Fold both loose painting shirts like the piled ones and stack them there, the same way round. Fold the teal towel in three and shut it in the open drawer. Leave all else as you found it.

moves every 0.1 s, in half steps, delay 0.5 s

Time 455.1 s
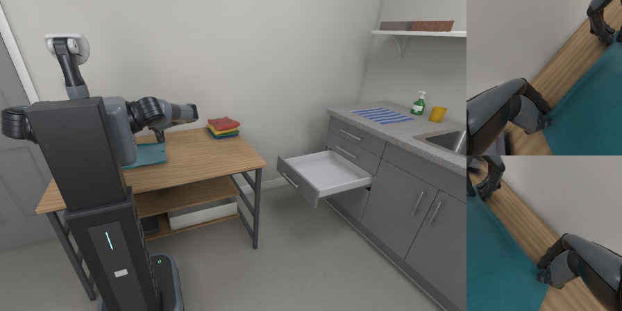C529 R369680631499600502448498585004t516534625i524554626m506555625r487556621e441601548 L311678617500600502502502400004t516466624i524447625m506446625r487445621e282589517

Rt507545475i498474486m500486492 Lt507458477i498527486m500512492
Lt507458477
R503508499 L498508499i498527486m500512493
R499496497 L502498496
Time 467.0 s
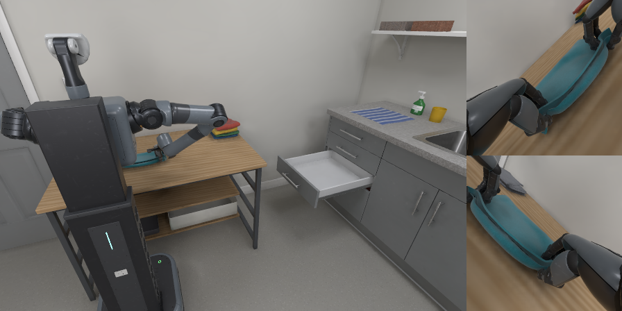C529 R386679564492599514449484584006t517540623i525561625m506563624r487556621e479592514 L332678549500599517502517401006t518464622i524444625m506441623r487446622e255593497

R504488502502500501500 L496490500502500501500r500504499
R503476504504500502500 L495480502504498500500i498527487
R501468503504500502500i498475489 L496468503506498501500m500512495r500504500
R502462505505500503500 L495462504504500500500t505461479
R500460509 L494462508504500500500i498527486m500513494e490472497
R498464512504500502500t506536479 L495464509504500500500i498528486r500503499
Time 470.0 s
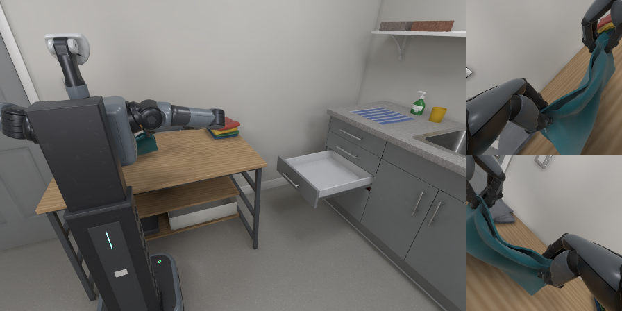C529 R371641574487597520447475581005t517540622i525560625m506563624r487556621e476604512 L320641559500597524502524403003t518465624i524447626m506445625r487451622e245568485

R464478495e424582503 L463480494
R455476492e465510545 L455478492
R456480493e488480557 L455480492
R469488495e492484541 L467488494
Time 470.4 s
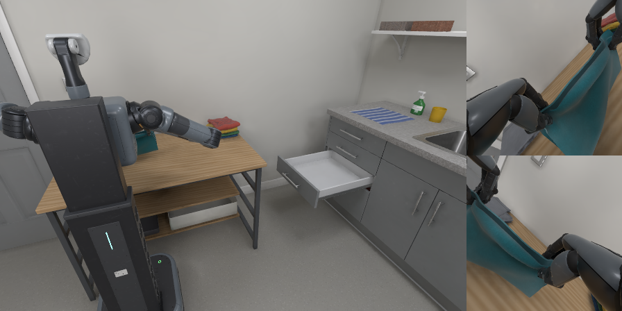C529 R373639575488597520450476583005t517540622i525560625m506563624r487556621e471618507 L317639559500597524502524403003t518465624i524446626m506445625r487451622e244566482

Re501484523
Re515476515
hold
hold
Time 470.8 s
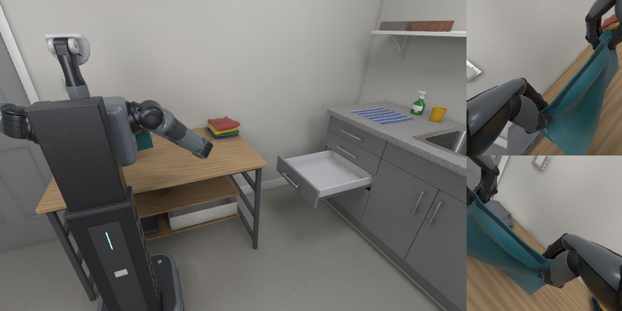C529 R365635574488597521450476583005t517540622i525560625m506563624r487556621e459630509 L310635557500597525502525403003t518465624i524446626m506445625r487451622e241562474

hold
hold
hold
Re492510494
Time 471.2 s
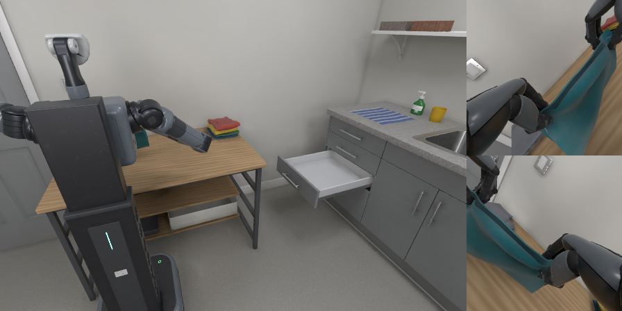C529 R361634573488597521450476583005t517540622i525560625m506563624r487556621e459626516 L306634556500597524502524403003t518465624i524446626m506445625r487451622e240561468

Re502498501
B500500498
L500498500 B499500492
B497500485
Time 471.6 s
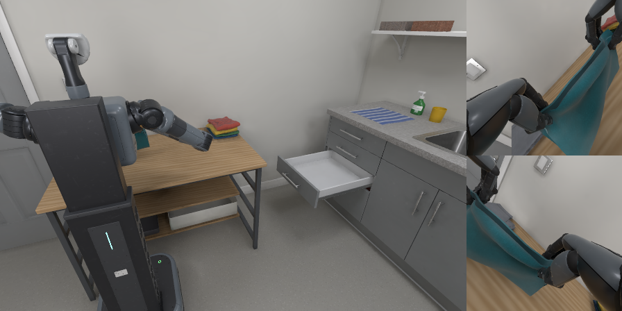C529 R361634573488597521450476583005t517540622i525560625m506563624r487556621e460626516 L306634556500597524502524403003t518465624i524446626m506445625r487451622e240561469

B496500477
Re495510493 B496500472
R504500500 L503500499 B495500466
B493500461
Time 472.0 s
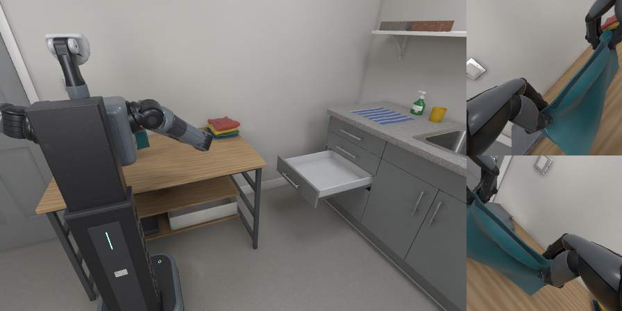C529 R361634573488597521450476583005t517540622i525560625m506563624r487556621e460625516 L306634557500597524502524403003t518465624i524446626m506445625r487451622e240561469

B492500456
Rt507537479i498475489e504494505 L501498498 B492500451
B492500446
L500500500500502500500 B491501440
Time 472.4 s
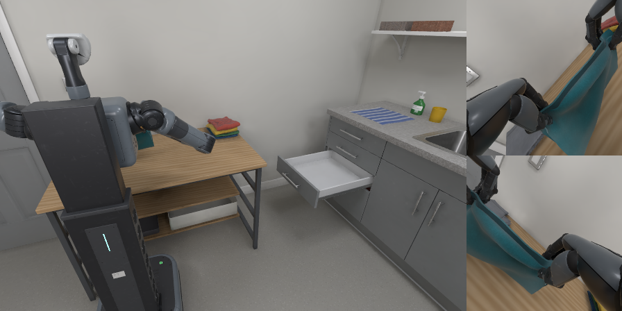C529 R368634572489597521454476585005t516540622i525560625m506563624r487556621e464626509 L312633558501597524498524403003t518465624i524446626m506445625r487451622e242561475

B489501436
L501498498 B489501433
R502498496 B488501430
B488501425
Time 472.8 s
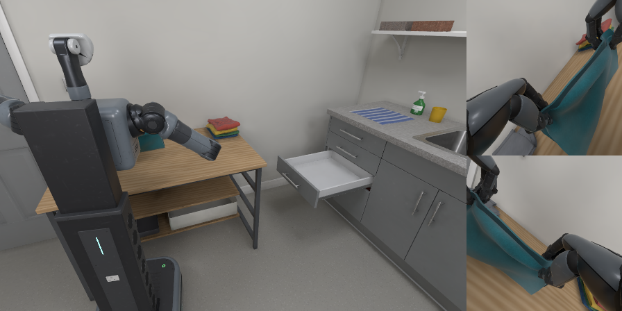C529 R386634567492597523466476591005t516540622i525560625m506563624r487556622e472626492 L329634562504597524484524404003t519465624i524446626m506445625r487451622e248561488

L500500500 B487501422
B487501420
R501498498r500497499 B487501418
B487501416
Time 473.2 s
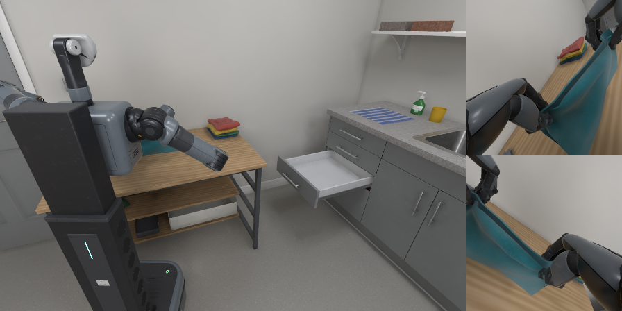C529 R410634558496597524484476596005t515540623i525559625m506563625r487557622e480626468 L353634563509597523466524409003t519465624i524446626m506445625r487451622e258561506

Ri498476489 B486501416
B486501415
B486501414
B486501413
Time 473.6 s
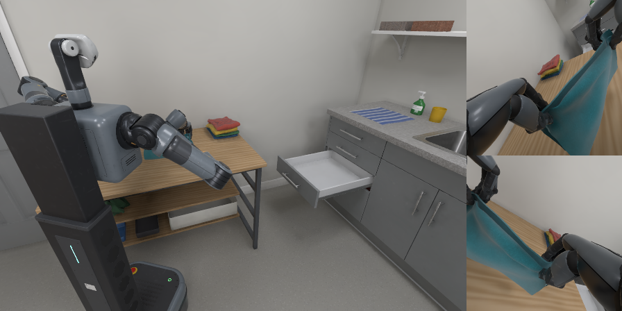C529 R435634540502597524506476597005t514540623i525559625m506563625r487557622e483626436 L381634558514597520446524420002t520465624i524446626m506446625r487452622e276561524

L500500500 B486501414
B486501415
Rm500486494 B486501417
B487501418
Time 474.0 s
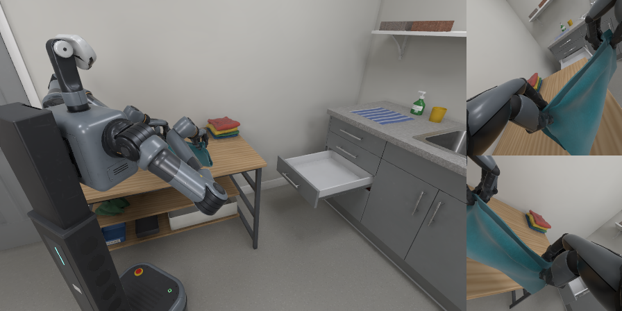C529 R458634514508597523530476592004t512540622i524558625m506563625r487557622e478626402 L410633545519597516427524436002t520465624i524446626m506446625r487452621e300561539

B487501421
B487501424
B488501428
B489501431
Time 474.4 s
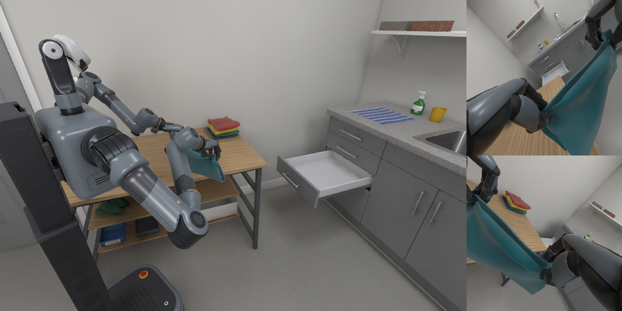C529 R472634486512597520550476583004t511540622i524557625m506563625r487557622e464626369 L432633528522597511415524454002t521465624i524446626m506446625r487452621e327561547

Rr501492497 B489501435
L499500502 B490501439
R500500500 B491501444
Rt512538478r501493497 L498500504 B492501449
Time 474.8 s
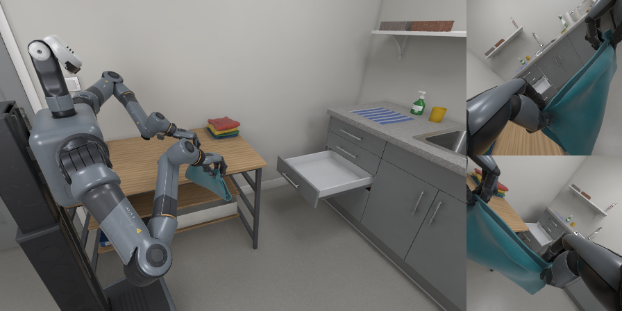C529 R480634451517597516571476566004t510540622i524556624m506563625r487557622e443626343 L453634501524597505405524478002t522465624i524446626m506447625r487452621e353561549

B492501454
R499498502 B493501460
B494501465
Lt501458477 B495501471
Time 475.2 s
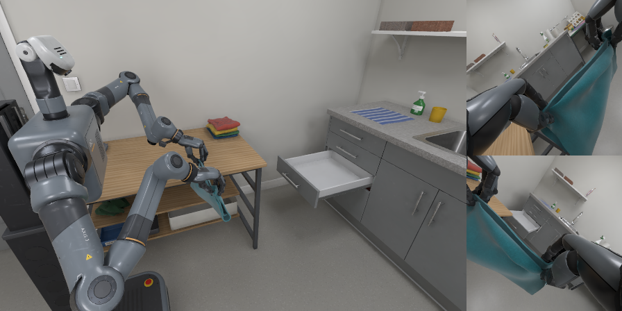C529 R479634424520597513583476551003t510540622i524556624m506563625r487555622e422626325 L463633478524597500403524498002t522465624i524446626m506447625r487452621e375561545

B496501476
R502500501 B498501482
L500500504 B499501488
L500500504
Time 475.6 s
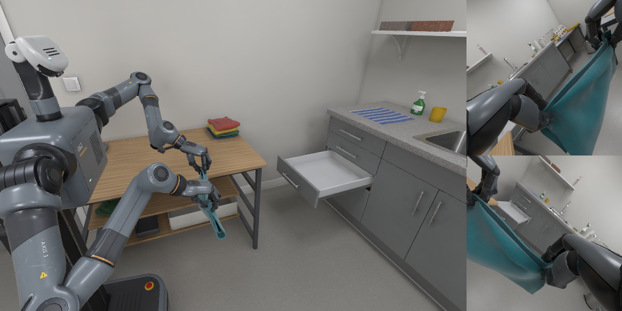C529 R475634405522597510589476539003t509540622i524555624m506563625r487555621e405626316 L467634461524597497404524512001t522464624i524446626m506447624r487452621e389561540

B501501499
B505501500
R500500500 B510501500
B515501499
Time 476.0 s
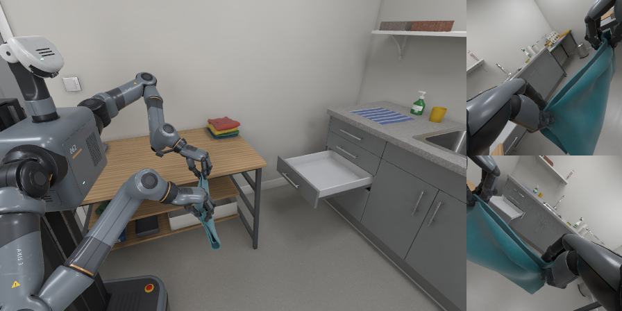C529 R472634395523597508592476532003t508540622i524555624m506563625r487555621e396626312 L468633452524597495405524519001t523464624i524446626m506447624r487452621e397561536

B520501498
B525500496
B530500495
B534500495
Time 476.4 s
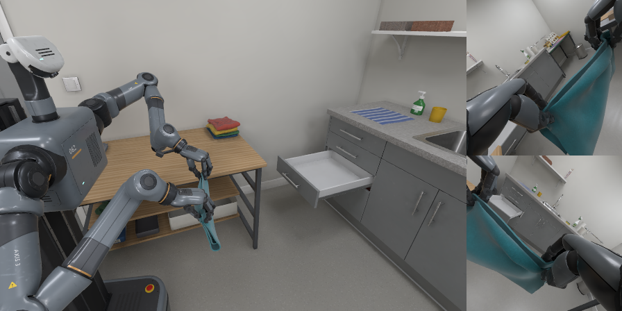C529 R472634395523597508592476531003t508540622i524555624m506563625r487555621e396626311 L468633451524597494405525520001t523464624i524446626m506447624r487452621e398561536

B538500496
B542500495
B546500495
B550499496
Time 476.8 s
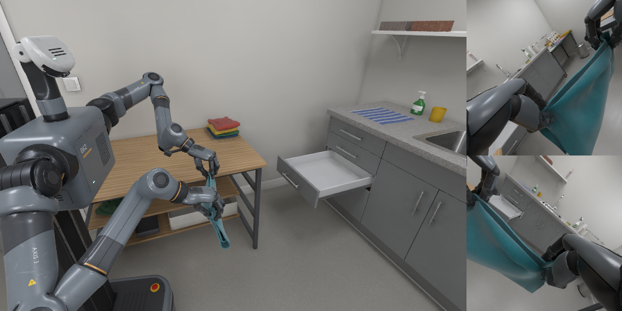C529 R481634397523597508592476532003t508540622i524555624m506563625r487555621e405626313 L477633454524597495405525519001t523464624i524446626m506447624r487452621e405561537

B554499496
B557499497
B560499498
B562499499
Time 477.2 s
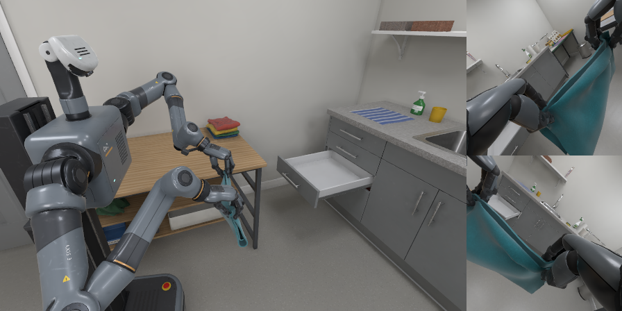C529 R498634399523597508592476532003t508540622i524555624m506563625r487555621e421626315 L493633455524597495405525519001t523464624i524446626m506447624r487452621e421561539

B565499500
B567499501
B570499501
B572500502
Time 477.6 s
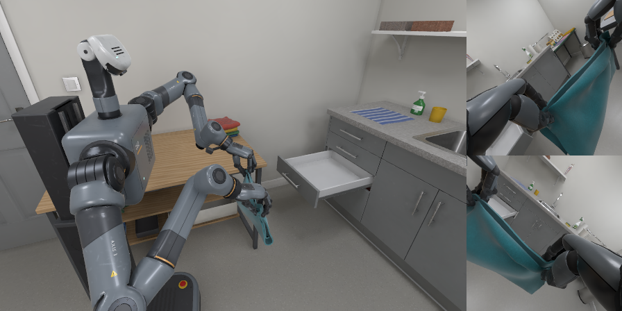C529 R517634400523597508592476531003t508540622i524555624m506563625r487555621e444626317 L513633457524597495405525519001t523464624i524446626m506447624r487452621e445561542

B573500502
B573500501
B574500500
B575500501
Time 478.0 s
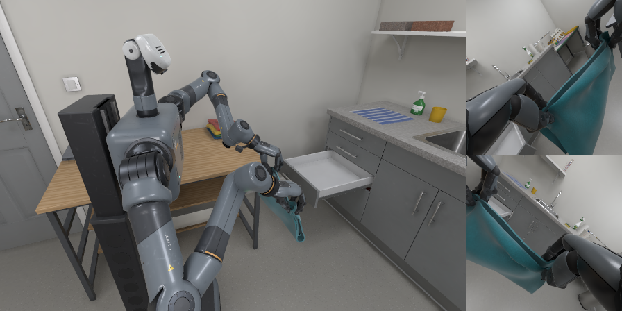C529 R548634403523597508592476531003t508540622i524555624m506563625r487555621e471626320 L544633460524597495405524520001t523464624i524446626m506447624r487452621e473561545

B575500501
B574500501
B574500501
B573500501
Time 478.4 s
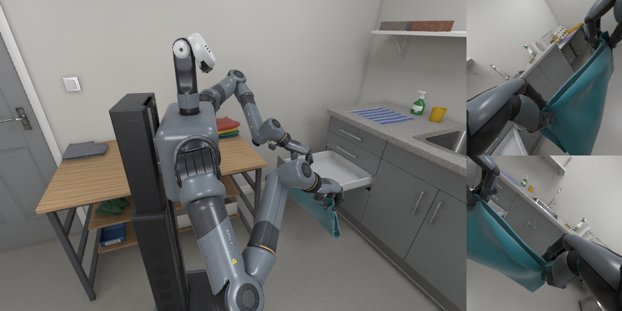C529 R580634407523597508592476531003t508540622i524555624m506563625r487555621e503626324 L576634464524597495405524519001t523464624i524446626m506447624r487452621e505561548

B572500501
B570500501
B569500500
B567500500
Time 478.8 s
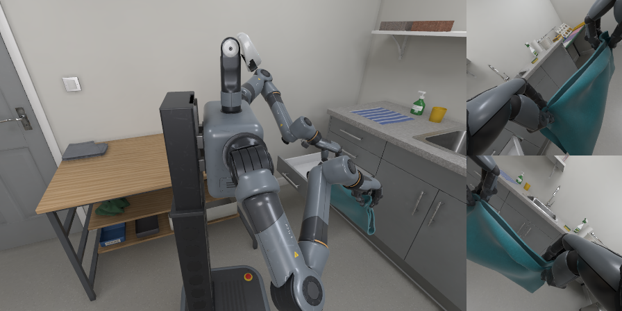C529 R613634411523597508592476532003t508540622i524555624m506563625r487555621e536626327 L609634468524597495405524519001t523464624i524446626m506447624r487452621e537561552

B564500500
B561500501
B559500501
B556500501
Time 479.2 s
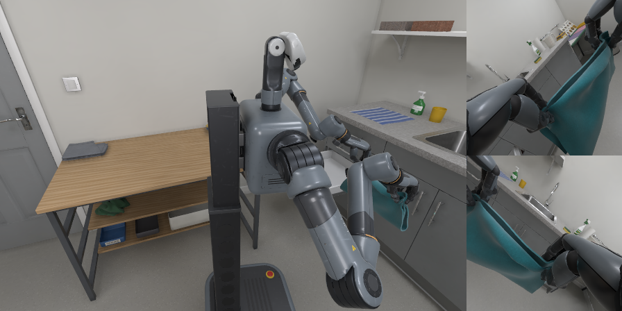C529 R641634415523597508592476532003t508540622i524555624m506563625r487555621e567626331 L636634471524597495405524519001t523464624i524446626m506447624r487452621e568561556

B552500500
B548500500
B544500500
B541500500
